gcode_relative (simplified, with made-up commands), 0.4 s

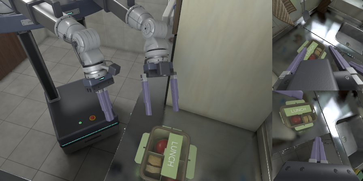R 810 31 223, 52 -2 -86, 32 -92 21, 0. L 889 173 266, 69 -25 -68, -15 -97 20, 80. Camera 1179 -63 731, -61 31 -72, 46 89 -1

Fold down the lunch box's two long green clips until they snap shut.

T1 G91 G1 X46.7 Y38.9 Z33.6 A-5.7 B-12.5 C5.9 S0.2
T2 G91 G1 X84.3 Y11.0 Z17.9 A-1.6 B-5.1 C0.1 S80.0
